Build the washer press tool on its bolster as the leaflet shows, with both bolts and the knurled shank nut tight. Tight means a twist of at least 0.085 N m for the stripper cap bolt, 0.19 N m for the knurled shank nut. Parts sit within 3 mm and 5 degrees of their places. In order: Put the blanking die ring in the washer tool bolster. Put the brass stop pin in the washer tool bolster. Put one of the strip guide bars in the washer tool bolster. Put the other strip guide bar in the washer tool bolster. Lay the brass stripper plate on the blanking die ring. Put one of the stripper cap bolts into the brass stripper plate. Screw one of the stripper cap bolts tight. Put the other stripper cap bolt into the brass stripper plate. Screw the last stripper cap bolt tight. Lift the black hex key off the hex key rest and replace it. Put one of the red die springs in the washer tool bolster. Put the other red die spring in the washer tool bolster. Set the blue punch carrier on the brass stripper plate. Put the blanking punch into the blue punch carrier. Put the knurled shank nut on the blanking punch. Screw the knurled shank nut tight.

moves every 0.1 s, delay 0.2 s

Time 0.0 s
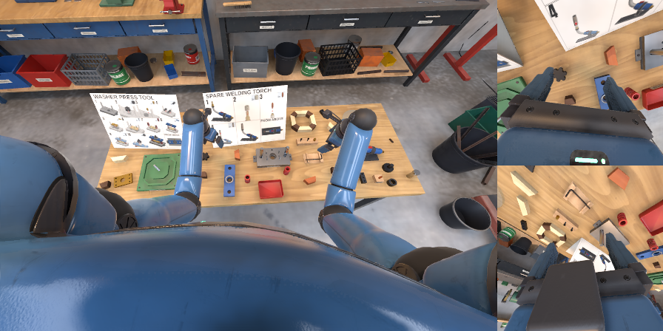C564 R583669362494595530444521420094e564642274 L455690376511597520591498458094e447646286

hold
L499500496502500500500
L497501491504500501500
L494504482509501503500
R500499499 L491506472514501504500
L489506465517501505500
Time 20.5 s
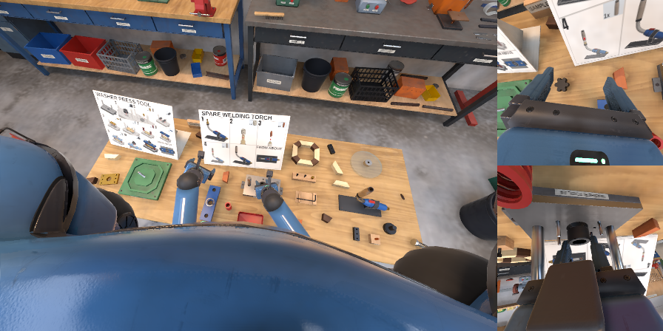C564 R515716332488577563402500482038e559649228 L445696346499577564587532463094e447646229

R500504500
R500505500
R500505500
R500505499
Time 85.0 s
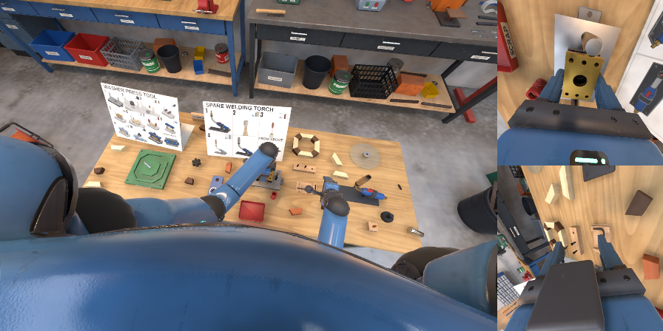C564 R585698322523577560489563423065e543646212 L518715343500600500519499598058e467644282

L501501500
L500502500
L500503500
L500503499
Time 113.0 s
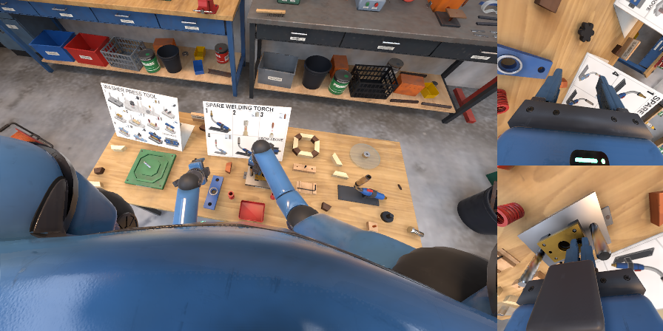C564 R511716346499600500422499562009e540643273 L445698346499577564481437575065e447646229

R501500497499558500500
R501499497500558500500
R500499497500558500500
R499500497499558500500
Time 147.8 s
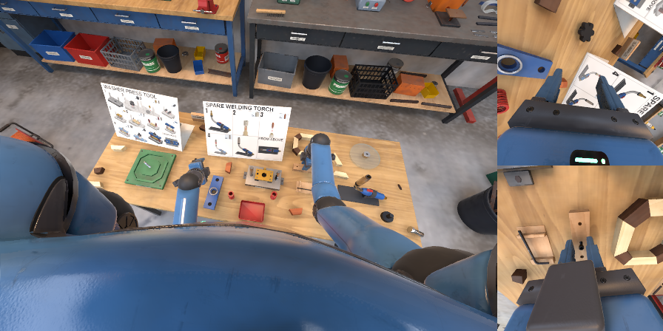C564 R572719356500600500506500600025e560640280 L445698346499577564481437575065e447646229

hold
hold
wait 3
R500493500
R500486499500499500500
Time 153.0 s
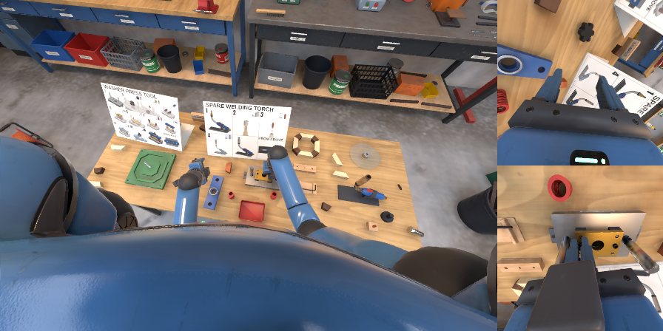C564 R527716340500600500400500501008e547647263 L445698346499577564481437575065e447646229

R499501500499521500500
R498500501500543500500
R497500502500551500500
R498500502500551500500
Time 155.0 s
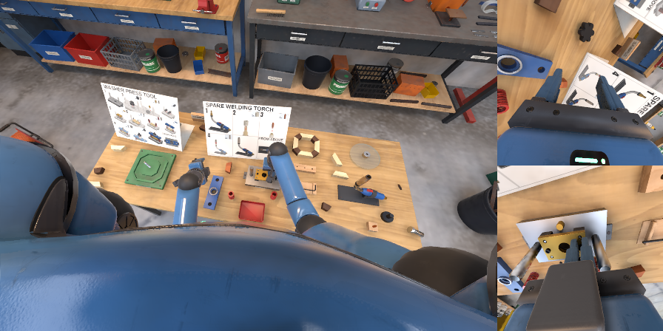C564 R527716344500600500595500470008e546645267 L445698346499577564481437575065e447646229

hold
hold
R500500499500499500515
R500500500500499500505
R500500499500499500500
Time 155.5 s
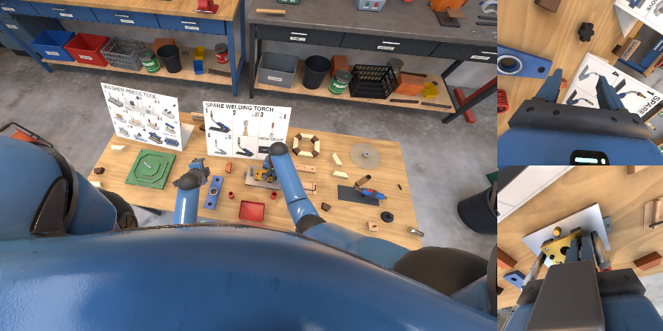C564 R528716344500600500592500461008e546645267 L445698346499577564481437575065e447646229

R500500500500495500500
R499500500500475500500
R500499500500454499500
R498499500500445500500
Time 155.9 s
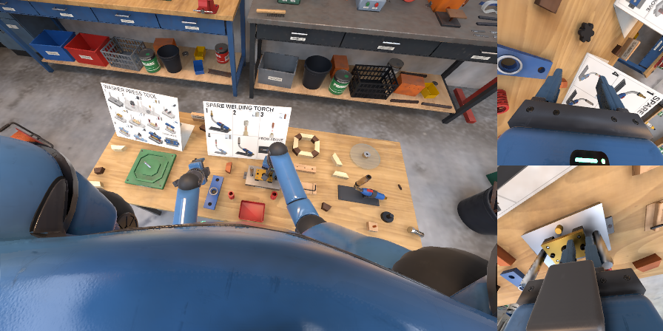C564 R527716344500600500595500470015e546645267 L445698346499577564481437575065e448646229

R497500499500443500500
R497500498500442500500
R497500498500442500500
R497499497500442500500
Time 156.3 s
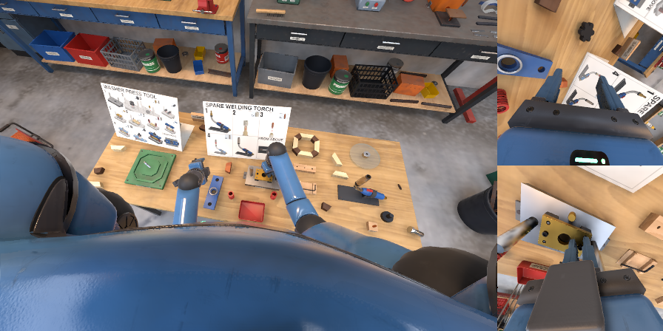C564 R526716343500600500586500551013e546645267 L445698346499577564481437575065e447646229

R498499497500442500500
R499500497500441500500
R500500496500442500500
R501500496500442500500
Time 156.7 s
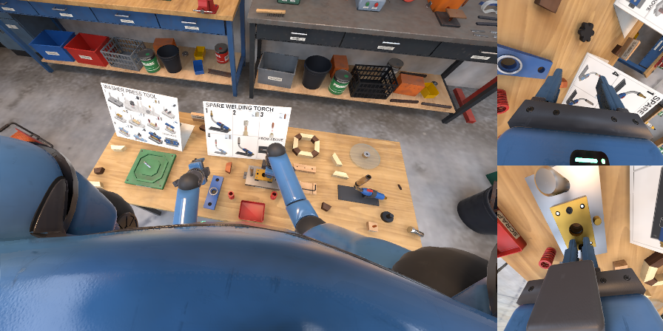C564 R525716342500600500503500600013e546646266 L445698346499577564481437575065e447646229

R501500497500442500500
R502499497500442500500
R503499498500442500500
R504500499500442500500
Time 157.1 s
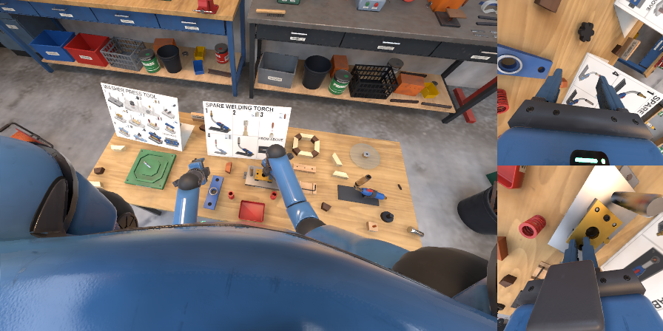C564 R525716341500600500432500573013e546646265 L445698346499577564481437575065e447646229

R504500499500446500500
R502500499500467500500
R501500499500489500500
hold
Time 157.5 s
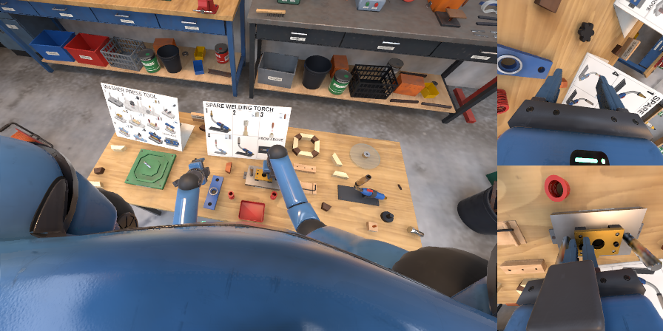C564 R527716340500600500400500498013e547646264 L445698346499577564481437575065e447646229

hold
R499500500500501500487
hold
R500500501500501500500
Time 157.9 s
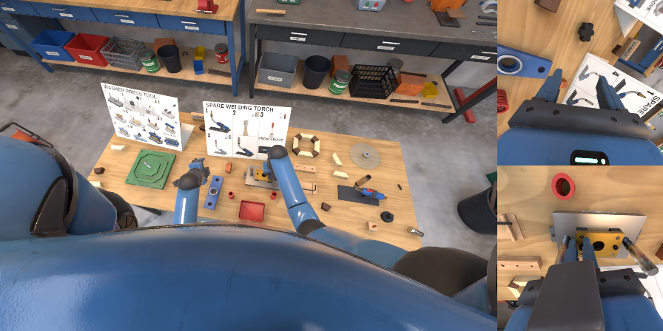C564 R527716340500600500400500496013e547647263 L445698346499577564481437575065e447646229

R500500500500505500500
R499500501501525500500
R497500501500546500500
R497500502500555500500
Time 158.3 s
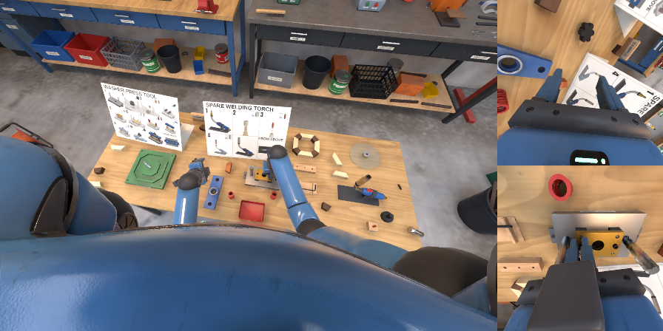C564 R527716340500600500400500505009e547646264 L445698346499577564481437575065e447646229

R497500502500557500500
R498500503500558500500
R498500504500558500500
R499500504501558500500
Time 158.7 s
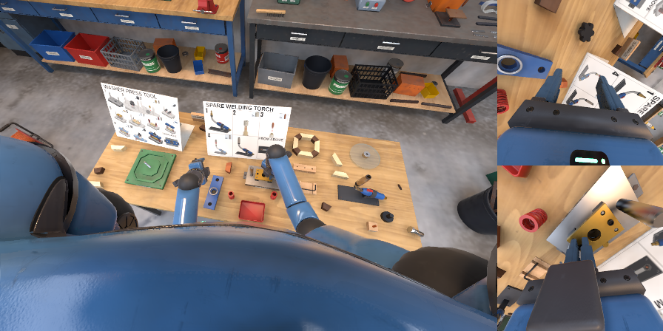C564 R525716341500600500446500584009e546646265 L445698346499577564481437575065e447646229

R500500504501558500500
R501500504500558500500
R502500504500558500500
R503500503500558500500
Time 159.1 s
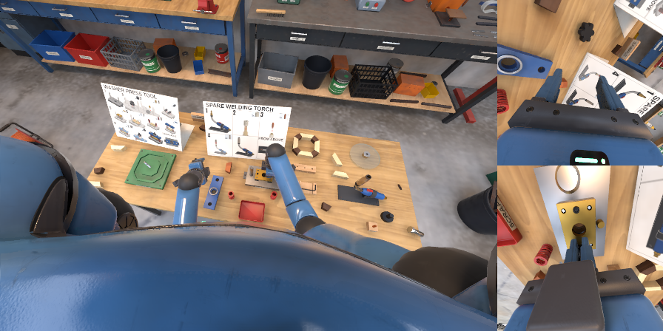C564 R525716342500600500521500598009e546646266 L445698346499577564481437575065e447646229

R503500503500558500500
R504500502500558500500
R504500501500558500500
R504500500500558500500
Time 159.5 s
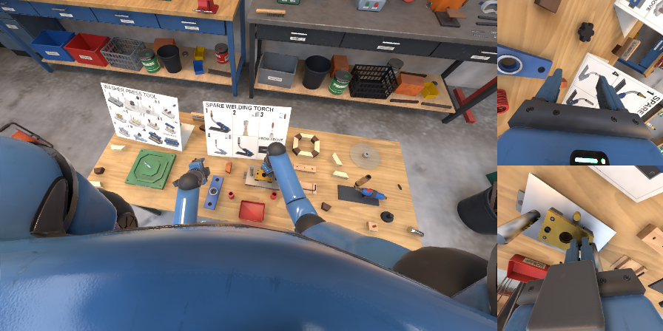C564 R526716344500600500590500544009e546645267 L445698346499577564481437575065e447646229

R504500500500554500500
R502499499500533500500
R501499500500511500500
hold
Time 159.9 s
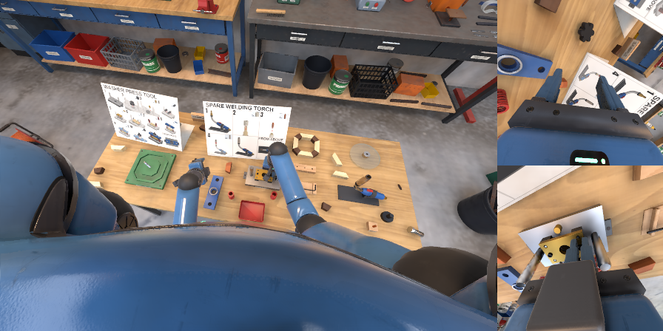C564 R528716344500600500593500463009e546645267 L445698346499577564481437575065e447646229

hold
R500499500500499500514
R500499500500499500504
R500499500500499500500
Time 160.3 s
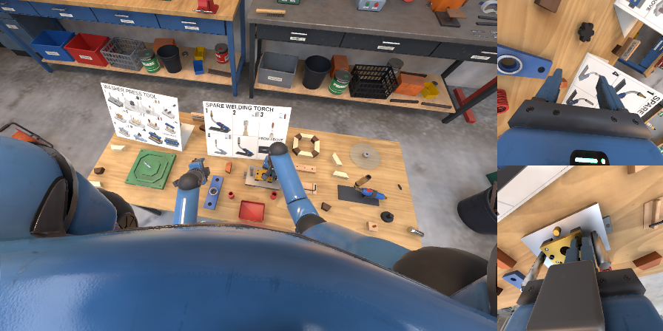C564 R528716344500600500592500462009e546645267 L445698346499577564481437575065e447646229

R500499500501495500500
R501500499500476499500
R500500499500454500500
R498500499500445501500
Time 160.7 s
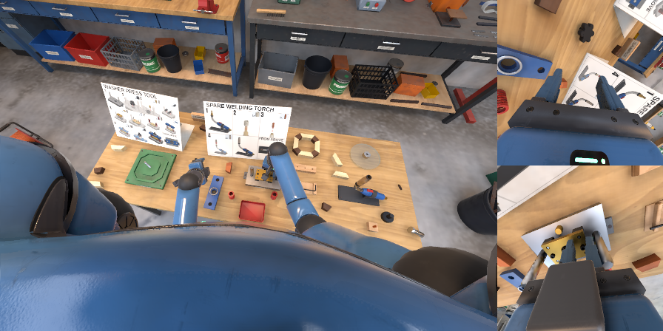C564 R527716344501600500597499478013e547645267 L445698346499577564481437575065e448646229

R497500499500443500500
R497500499500442500500
R496500498500442500500
R497500497500442500500
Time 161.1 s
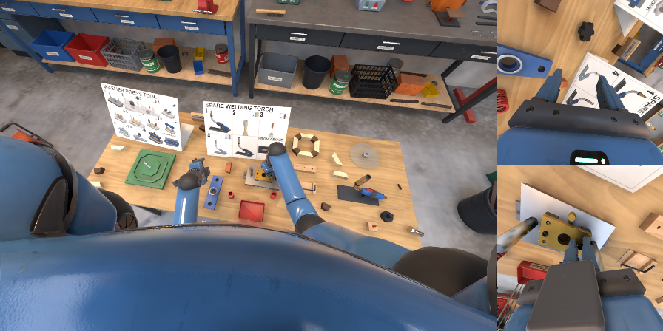C564 R526716343500600500580500560013e546645267 L445698346499577564481437575065e447646229

R499500496500442500500
R500500496500442500500
R500499496500442500500
R500499497501442500500
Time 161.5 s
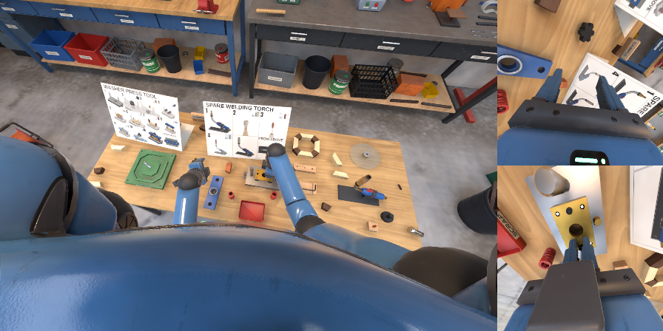C564 R525716342500600500503500600013e546646266 L445698346499577564481437575065e447646229

R501500497501442500500
R502500497500442500500
R503500498500442500500
R504500498500442500500
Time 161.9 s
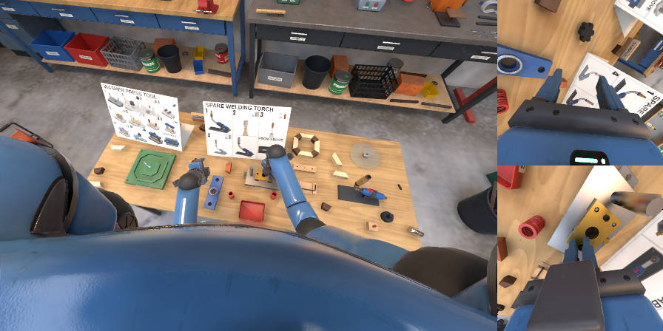C564 R526716341500600500424500565013e546646264 L445698346499577564481437575065e447646229

R504500499500446500500
R502500500500467500500
R501500500500488500500
hold
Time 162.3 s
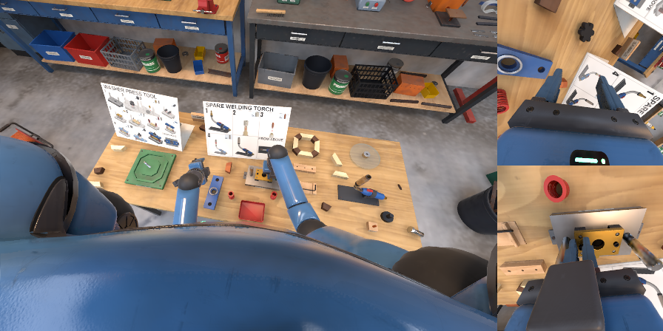C564 R527716340500600500400500500013e547646264 L445698346499577564481437575065e447646229

hold
R500499499500501500487
R500499499500502500500
hold
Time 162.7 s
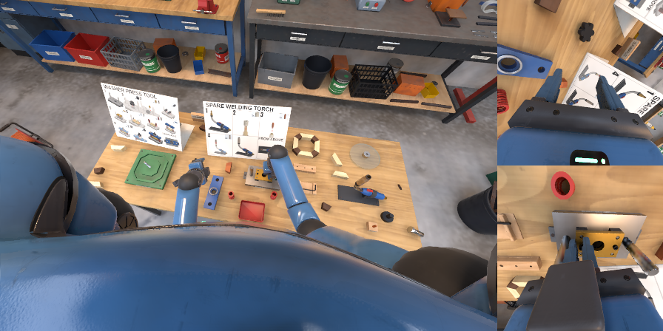C564 R527716340500600500400500496013e547646264 L445698346499577564481437575065e447646229

R499500500500505500500
R498500500500525500500
R497500501500545500500
R497500502500555500500
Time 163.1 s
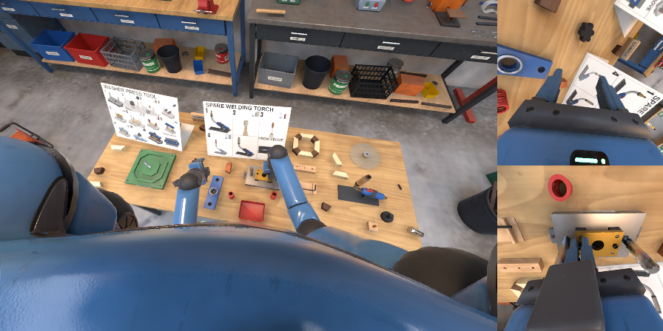C564 R527716340500600500400500506009e547647264 L445698346499577564481437575065e447646229

R497500502500557500500
R498500503500558500500
R498500503500558500500
R499500504500558500500
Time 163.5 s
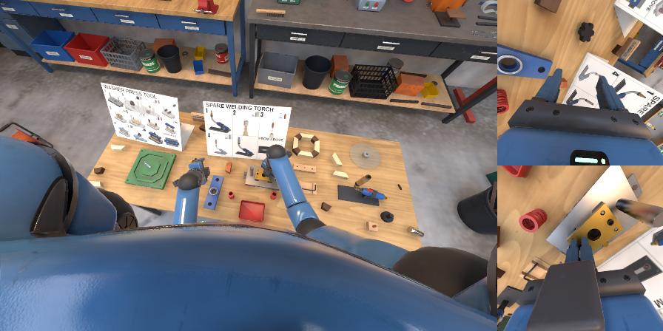C564 R525716341500600500446500584008e546646265 L445698346499577564481437575065e447646229

R500500504500558500500
R501500504500558500500
R502500503500558500500
R503500503500558500500
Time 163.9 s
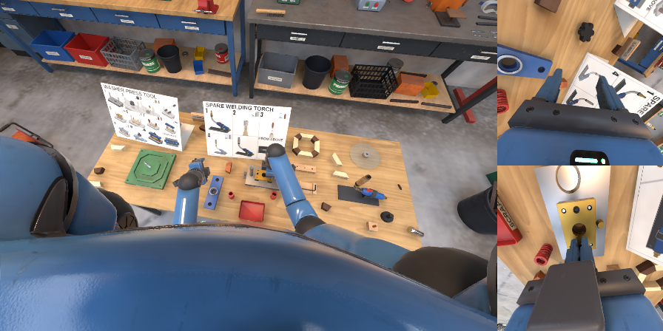C564 R525716342500600500521500598008e546646266 L445698346499577564481437575065e447646229

R503500502500559500500
R504500502500558500500
R504500501500558500500
R504500500500558500500
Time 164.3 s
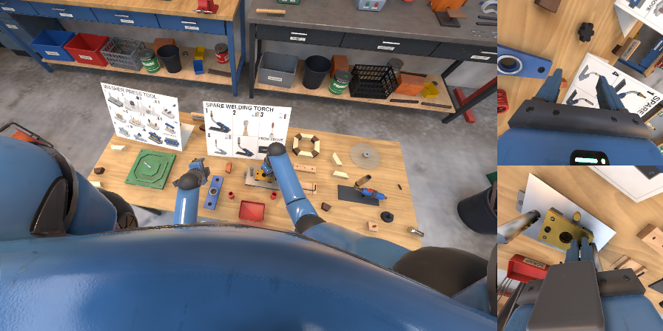C564 R526716344500600500594500534008e546645267 L445698346499577564481437575065e447646229

R504500499500554500500
R502500499500533500500
R501500500500511500500
hold
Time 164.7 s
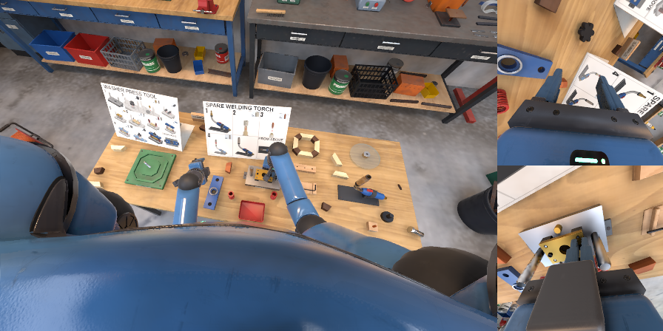C564 R527716344500600500593500463008e546645267 L445698346499577564481437575065e447646229

R500500500
R500500500500500500514
R500500500500499500506
hold
R500500500500499500500
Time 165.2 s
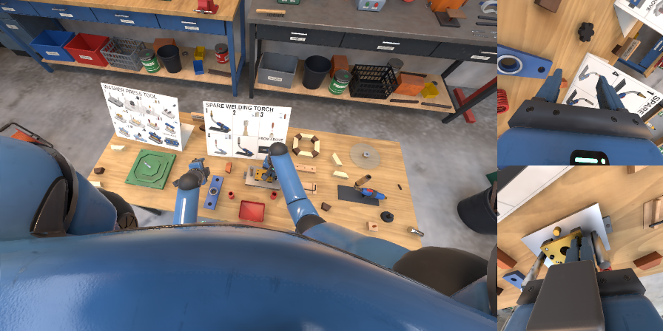C564 R528716344500600500592500461008e546645267 L445698346499577564481437575065e447646229

R502501499500495499500
R500500500500475500500
R497499500500455500500
R496499499500445500500
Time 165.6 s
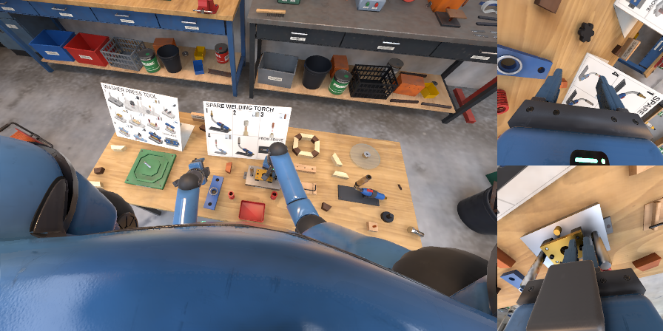C564 R528716344500600500594500465014e547645267 L445698346499577564481437575065e448646229

R496500499500442500500
R497500499500442500500
R497500498500442500500
R498500497500442500500
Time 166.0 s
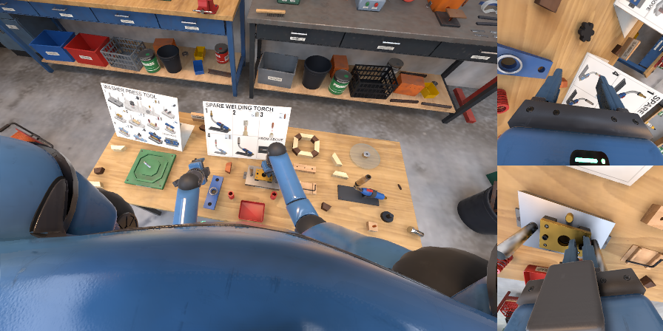C564 R526716344500600500591500541014e546645267 L445698346499577564481437575065e447646229

R499500496500442500500
R499500496500442500500
R500499496500442500500
R501499497500442500500
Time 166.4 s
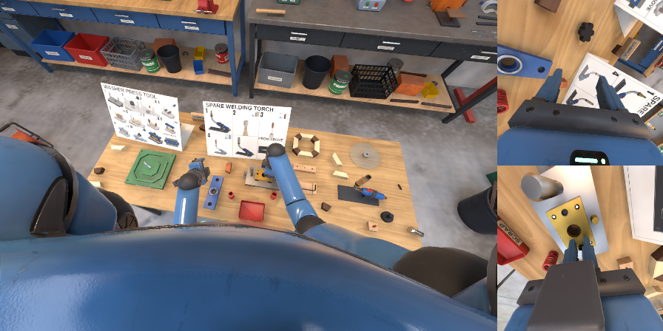C564 R525716342500600500525500597014e546646266 L445698346499577564481437575065e447646229

R501500497500442500500
R502500497500442500500
R503500498501442500500
R504500499501442500500
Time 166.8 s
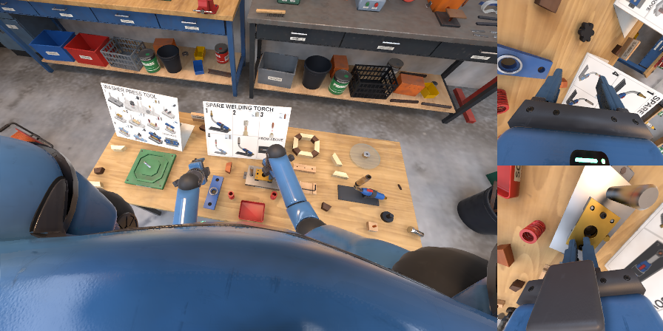C564 R525716341500600500440500580014e546646265 L445698346499577564481437575065e447646229

R504500499500446500500
R502500499500467500500
R500500500500489500500
hold
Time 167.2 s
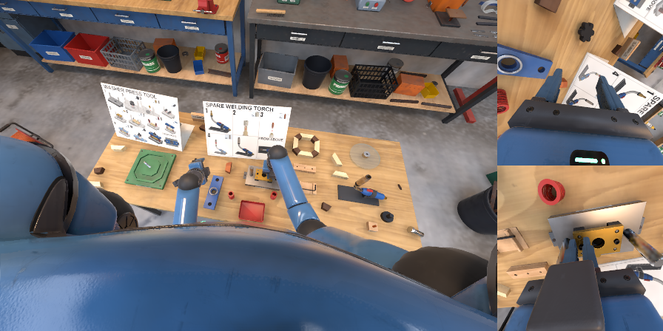C564 R527716340500600500400500500014e547647263 L445698346499577564481437575065e447646229

R500499500
R500499500500500500486
hold
R500500500500501500500
R500500499500502500500
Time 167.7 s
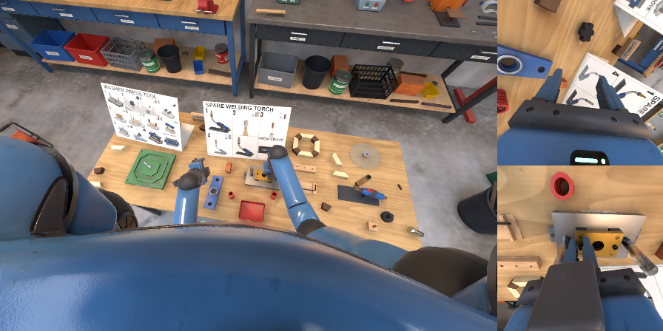C564 R527716340500600500400500496014e547646264 L445698346499577564481437575065e447646229

R500500500500505500500
R499500500500524500500
R497500500500546500500
R497500501500555500500
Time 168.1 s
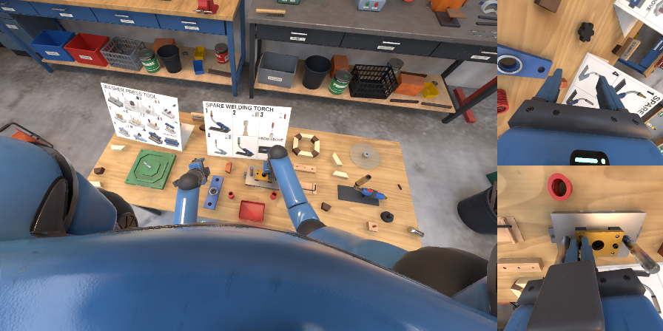C564 R527716340500600500400500505009e547647263 L445698346499577564481437575065e447646229

R497500502500557500500
R498500502500558500500
R498500503500558500500
R499500503500558500500
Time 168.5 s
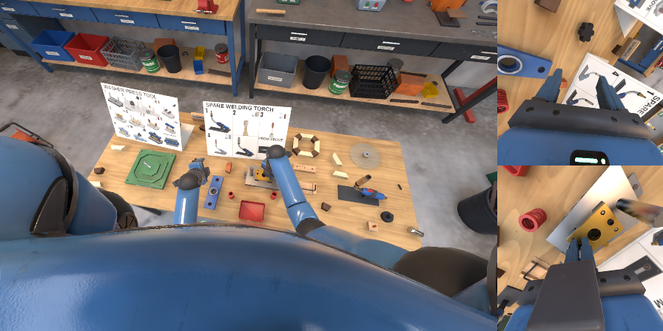C564 R525716341500600500446500584009e546646264 L445698346499577564481437575065e447646229

R500500504500558500500
R501500504500558501500
R501500503500558500500
R502500503500558500500
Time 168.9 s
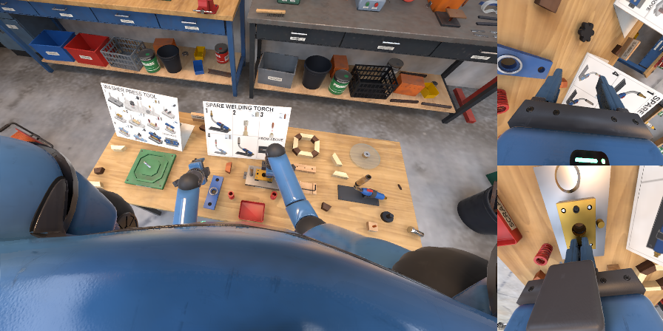C564 R525716342500600500521500598009e546646266 L445698346499577564481437575065e447646229

R503500503500558500500
R503500502500558500500
R504500501500558500500
R504500500500558500500
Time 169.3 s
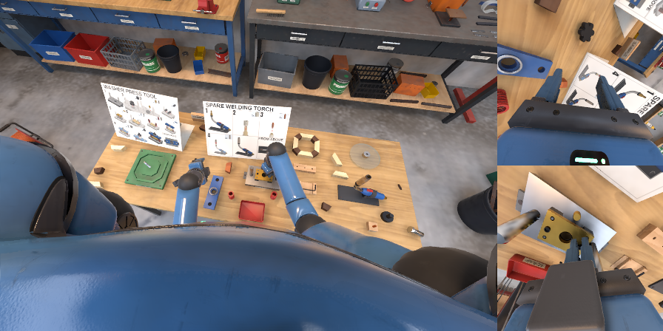C564 R526716344500600500594500534009e546645267 L445698346499577564481437575065e447646229

R504500500500554500500
R502500500500533500500
R501500500500511500500
hold
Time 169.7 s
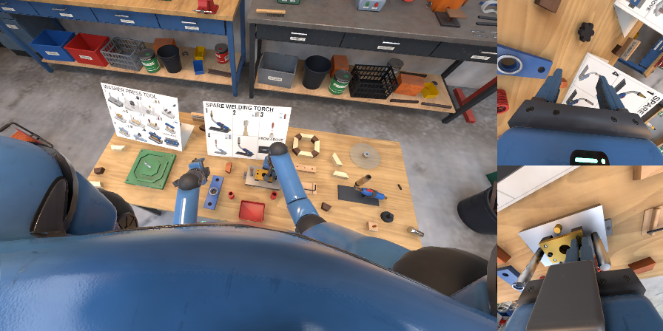C564 R527716344500600500594500465008e546645267 L445698346499577564481437575065e447646229

hold
R500500500500500500515
R500500500500499500506
hold
R500500500501495500500
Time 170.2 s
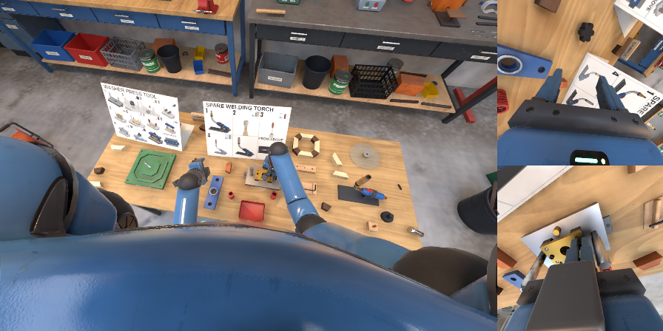C564 R527716344500600500592500462009e546645267 L445698346499577564481437575065e447646229

R501500499500476499500
R500500500500454500500
R498500500500444501500
R497500499500443500500
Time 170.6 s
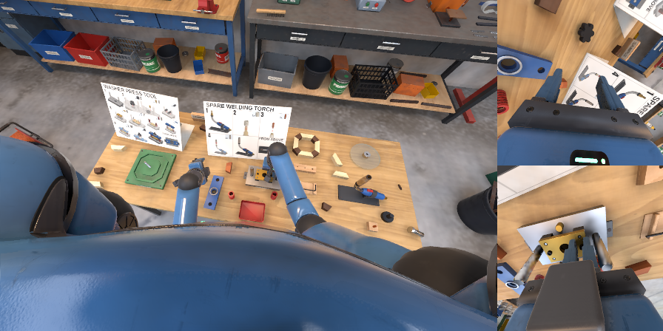C564 R527716344500600500600500498014e546645267 L445698346499577564481437575065e448646229

R497500499500442500500
R497500498500442500500
R497500497500442500500
R498500496500442500500
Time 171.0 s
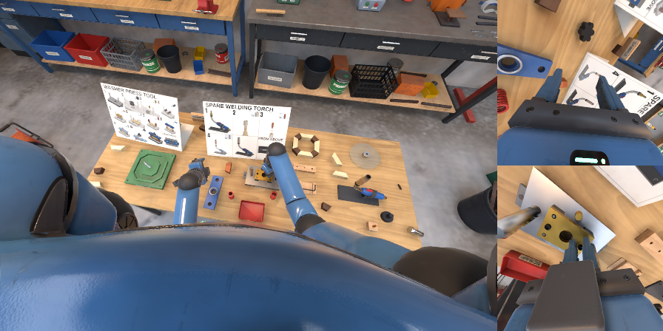C564 R525716343500600500565500576014e546645267 L445698346499577564481437575065e447646229

R500499496500442500500
R500499496500442500500
R501500496501442500500
R501500497501442500500
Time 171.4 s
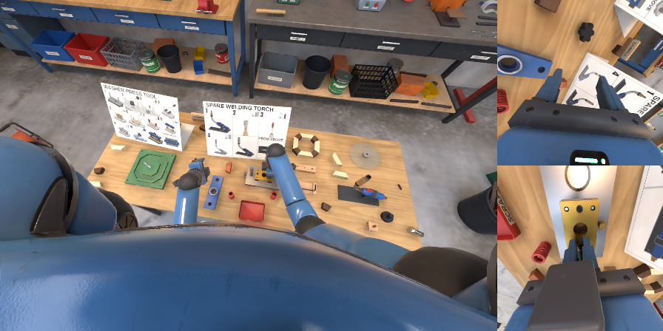C564 R525716342500600500492500600014e546646266 L445698346499577564481437575065e447646229

R502500498500442500500
R503500498500442500500
R504500498500442500500
R504500499500446500500
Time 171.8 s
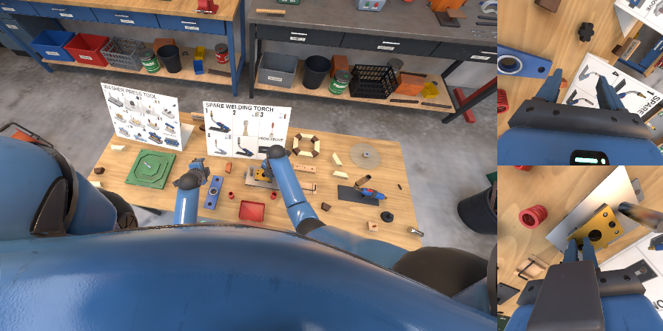C564 R526716340500600500417500556014e546646264 L445698346499577564481437575065e447646229

R502500499500467500500
R501500500500489500500
R500499500
hold
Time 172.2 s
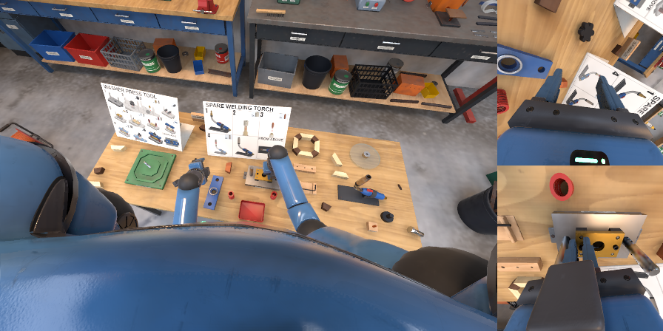C564 R527717340500600500400500496014e547647263 L445698346499577564481437575065e447646229

R500500500500500500486
R500500500500501500500
hold
R500500500500501500500
